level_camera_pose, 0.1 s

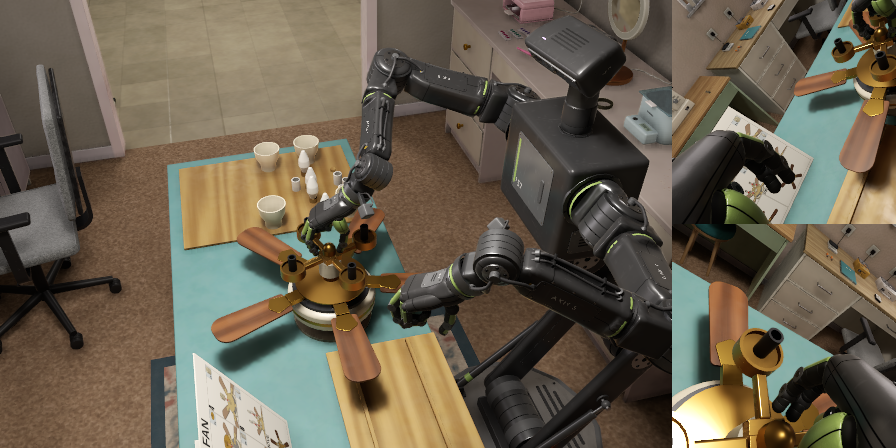R -56 1009 1162, 0 100 0, -100 0 0, 39, tips 15 20 124, 23 73 125, 6 74 125, -10 41 62, -22 40 56. L 118 852 783, 0 100 1, 92 1 -39, 49, tips 15 -15 124, 24 -78 125, 6 -79 126, -9 -40 66, -22 -39 60. Base. Camera 1220, -2 63 78, 100 4 0
R486752540500600500400500500039t500500500i500500500m500500500r500500500l500500500 L529713446500600501592501461049t500500500i500500500m500500500r500500500l500500500 B500500500

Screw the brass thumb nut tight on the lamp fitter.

R486752540501600500410500457038m501500500r500500501l500500501 L529713446500600501592500461049t500501500m500499500l500500499
